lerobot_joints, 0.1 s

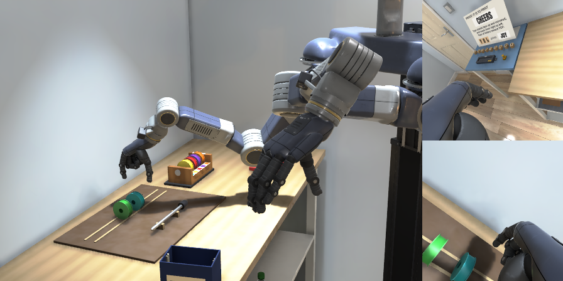R joints 44 46 -34 76 3 -85 35, 573 -464 110, -1 0 -100, 68 -74 0, 50, tips 15 2 124, 15 91 125, 6 43 74, -10 40 66, -22 39 60. L joints -18 100 69 88 -64 -98 -65, 533 361 339, 0 0 -100, -100 0 0, 96, tips 15 12 123, 21 -106 124, 4 -106 125, -13 -107 122, -28 -104 102. Torso joints 577. Base. Camera 963 1092 682, -37 -89 -28, -92 39 -3
{"right_j1.pos": 44.3, "right_j2.pos": 46.4, "right_j3.pos": -33.8, "right_j4.pos": 75.9, "right_j5.pos": 3.4, "right_j6.pos": -85.0, "right_j7.pos": 35.4, "right_grip.pos": 52, "right_thumb_x.pos": 15.0, "right_thumb_y.pos": 2.4, "right_thumb_z.pos": 124.4, "right_index_x.pos": 14.9, "right_index_y.pos": 90.9, "right_index_z.pos": 125.5, "right_middle_x.pos": 6.1, "right_middle_y.pos": 43.2, "right_middle_z.pos": 74.3, "right_ring_x.pos": -10.1, "right_ring_y.pos": 39.9, "right_ring_z.pos": 66.0, "right_little_x.pos": -21.6, "right_little_y.pos": 38.7, "right_little_z.pos": 59.7, "left_j1.pos": -18.0, "left_j2.pos": 100.0, "left_j3.pos": 68.8, "left_j4.pos": 88.1, "left_j5.pos": -64.3, "left_j6.pos": -97.6, "left_j7.pos": -64.6, "left_grip.pos": 100, "left_thumb_x.pos": 15.0, "left_thumb_y.pos": 12.0, "left_thumb_z.pos": 123.1, "left_index_x.pos": 21.1, "left_index_y.pos": -105.6, "left_index_z.pos": 124.2, "left_middle_x.pos": 4.0, "left_middle_y.pos": -106.2, "left_middle_z.pos": 125.3, "left_ring_x.pos": -12.6, "left_ring_y.pos": -106.9, "left_ring_z.pos": 121.5, "left_little_x.pos": -28.2, "left_little_y.pos": -104.4, "left_little_z.pos": 102.2, "t1.pos": 576.5, "forward.pos": 0.0, "left.pos": 0.0, "turn_left.pos": 0.0}

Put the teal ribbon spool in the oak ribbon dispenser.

{"right_j1.pos": 41.9, "right_j2.pos": 45.9, "right_j3.pos": -34.1, "right_j4.pos": 72.8, "right_j5.pos": 2.0, "right_j6.pos": -82.1, "right_j7.pos": 38.3, "right_grip.pos": 52, "right_thumb_x.pos": 15.0, "right_thumb_y.pos": 2.0, "right_thumb_z.pos": 124.4, "right_index_x.pos": 14.9, "right_index_y.pos": 91.1, "right_index_z.pos": 125.5, "right_middle_x.pos": 6.1, "right_middle_y.pos": 43.4, "right_middle_z.pos": 73.7, "right_ring_x.pos": -10.2, "right_ring_y.pos": 39.9, "right_ring_z.pos": 65.9, "right_little_x.pos": -21.3, "right_little_y.pos": 38.7, "right_little_z.pos": 59.8, "left_j1.pos": -18.0, "left_j2.pos": 100.0, "left_j3.pos": 68.7, "left_j4.pos": 88.2, "left_j5.pos": -64.3, "left_j6.pos": -97.6, "left_j7.pos": -64.7, "left_grip.pos": 100, "left_thumb_x.pos": 15.0, "left_thumb_y.pos": 12.0, "left_thumb_z.pos": 123.1, "left_index_x.pos": 21.1, "left_index_y.pos": -105.6, "left_index_z.pos": 124.2, "left_middle_x.pos": 4.0, "left_middle_y.pos": -106.2, "left_middle_z.pos": 125.3, "left_ring_x.pos": -12.6, "left_ring_y.pos": -106.9, "left_ring_z.pos": 121.5, "left_little_x.pos": -28.2, "left_little_y.pos": -104.4, "left_little_z.pos": 102.2, "t1.pos": 576.5, "forward.pos": 0.0, "left.pos": 0.1, "turn_left.pos": 0.0}
